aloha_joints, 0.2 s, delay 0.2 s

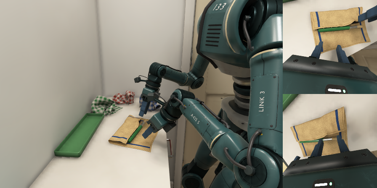R joints 9 26 -38 123 20 -93 60, 367 -113 841, 30 14 -94, -18 -96 -20, 45. L joints 6 35 -58 129 3 -68 35, 322 51 834, 51 -34 -79, -56 -83 0, 45. Torso joints 448. Base. Camera 278 697 1208, 11 -94 -32, -99 -12 0
[0.107, 0.610, -1.014, 2.250, 0.046, -1.192, 0.605, 0.41, 0.155, 0.450, -0.663, 2.146, 0.354, -1.630, 1.040, 0.41, 0.448, 0.000, 0.000, 0.000]

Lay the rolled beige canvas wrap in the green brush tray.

[0.045, 0.532, -0.976, 2.250, -0.095, -1.348, 0.755, 0.41, 0.051, 0.489, -0.822, 2.259, 0.019, -1.640, 1.134, 0.41, 0.448, 0.000, 0.000, 0.000]
